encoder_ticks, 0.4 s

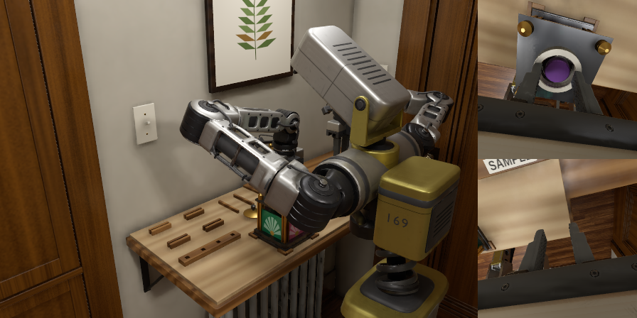R joints 126 82 -111 126 -77 99 -133, 320 -330 183, 0 1 -100, -5 -100 -1, 33. L joints 114 11 -101 112 -69 76 -87, 312 -22 161, 0 0 -100, -5 -100 0, 43. Torso joints 418. Base. Camera -369 841 702, 66 -66 -37, -71 -70 -2
3485,2980,784,3481,1173,3174,537,33,3349,2176,902,3318,1258,2917,1053,43,418,0,0,2048

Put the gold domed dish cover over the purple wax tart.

3455,2881,792,3463,1192,3123,604,33,3369,2226,924,3340,1282,2946,1032,43,418,0,0,2048
